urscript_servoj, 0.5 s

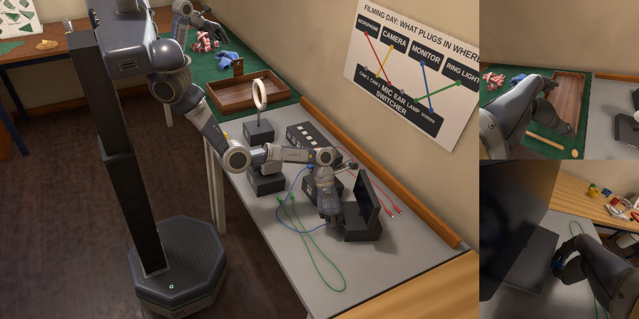R joints 38 41 -37 40 -17 -74 117, 516 -534 44, 23 -11 -97, -44 -90 0, 14, tips 11 32 124, 23 60 125, 4 62 124, -10 43 56, -22 41 51. L joints 34 31 0 123 21 -112 25, 440 331 361, 24 -35 -91, -82 -57 0, 96, tips 15 12 123, 21 -106 124, 4 -106 125, -13 -107 122, -28 -104 102. Torso joints 732. Base. Camera -92 -1089 1011, 30 68 -67, 91 -41 -1
servoj([0.6675, 0.7189, -0.6410, 0.6899, -0.2934, -1.2981, 2.0390]) # right
rq_move(219) # right
set_thumb([0.011, 0.032, 0.124]) # right
set_index([0.023, 0.060, 0.125]) # right
set_middle([0.004, 0.062, 0.124]) # right
set_ring([-0.010, 0.043, 0.056]) # right
set_little([-0.022, 0.041, 0.051]) # right
servoj([0.5926, 0.5326, -0.0041, 2.1544, 0.3622, -1.9589, 0.4335]) # left
rq_move(0) # left
set_thumb([0.015, 0.012, 0.123]) # left
set_index([0.021, -0.106, 0.124]) # left
set_middle([0.004, -0.106, 0.125]) # left
set_ring([-0.013, -0.107, 0.122]) # left
set_little([-0.028, -0.104, 0.102]) # left
set_torso([0.732])
set_base([0.000, 0.000, 0.0000])

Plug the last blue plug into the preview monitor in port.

servoj([0.6489, 0.7406, -0.6348, 0.6523, -0.2946, -1.2729, 2.0710]) # right
rq_move(255) # right
set_thumb([0.021, 0.070, 0.105]) # right
set_index([0.020, 0.041, 0.117]) # right
set_middle([0.005, 0.043, 0.115]) # right
set_ring([-0.010, 0.044, 0.055]) # right
set_little([-0.021, 0.041, 0.051]) # right
servoj([0.5906, 0.5334, -0.0060, 2.1524, 0.3597, -1.9576, 0.4350]) # left
